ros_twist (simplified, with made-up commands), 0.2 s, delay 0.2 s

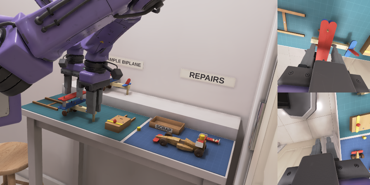R 358 -138 122, 0 0 -100, 96 28 0, 17. L 434 98 98, -1 0 -100, 33 -94 0, 47. Base. Camera -89 -726 409, 71 64 -29, 69 -72 10

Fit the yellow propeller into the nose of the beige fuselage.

right_twist: {linear: {x: 0.000, y: 0.000, z: 0.000}, angular: {x: 0.00, y: 0.00, z: 0.00}}
right_gripper: {position: 0.017}
left_twist: {linear: {x: 0.021, y: -0.073, z: 0.043}, angular: {x: -0.19, y: -0.08, z: -0.65}}
left_gripper: {position: 0.047}
cmd_vel: {linear: {x: 0.000, y: 0.000}, angular: {z: 0.00}}
